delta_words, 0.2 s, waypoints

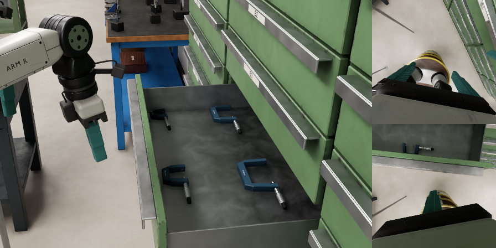R -175 508 821, 15 99 5, 47 -3 -88, 0. L -404 416 878, 0 100 0, 81 0 -59, 110. Camera 681, 1 47 88, 100 -1 0

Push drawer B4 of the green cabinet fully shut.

R right 15 down 29 away 33 tipaway 2 cw 9 tipright 3 L right 0
